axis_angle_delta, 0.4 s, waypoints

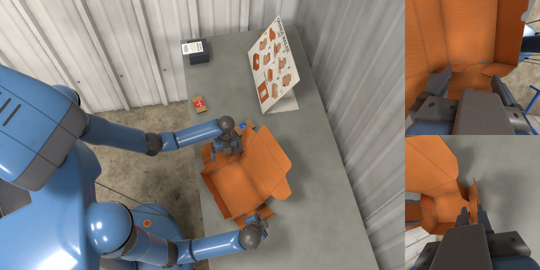R 539 -290 941, 45 32 -84, -2 -93 -36, 24. L 571 54 884, -13 -15 -98, -97 23 9, 93. Base. Camera 237 -561 2404, 17 44 -88, 88 -47 -6

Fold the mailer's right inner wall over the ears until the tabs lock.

right position: 0.1 -3.4 -5.0; rotation: 0.99 0.13 0.08 14.9; gripper: 2.7
left position: -0.1 0.1 -0.9; rotation: 0.37 0.92 0.10 1.7; gripper: 9.4
base: 0.0 0.0 0.0
